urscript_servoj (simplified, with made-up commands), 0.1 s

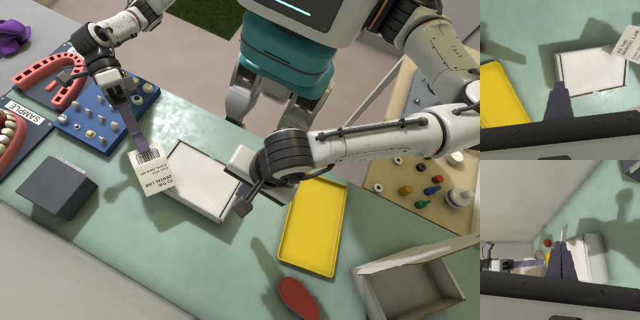R joints 26 38 -13 105 -96 64 -126, 551 -141 974, 47 78 -42, -21 -37 -91, 0. L joints 106 29 -107 85 111 -75 53, 518 105 954, 0 -18 -98, 2 -98 18, 0. Torso joints 342. Camera 705 143 1541, -39 -13 -91, -49 87 9
right: servoj([0.4484, 0.6610, -0.2187, 1.8365, -1.6829, 1.1239, -2.2055])
right: rq_move(254)
left: servoj([1.8560, 0.5093, -1.8640, 1.4766, 1.9432, -1.3069, 0.9182])
left: rq_move(255)
set_torso([0.342])

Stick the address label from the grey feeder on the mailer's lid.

right: servoj([0.5377, 0.5974, -0.2691, 1.7343, -1.5934, 1.2295, -2.3425])
right: rq_move(250)
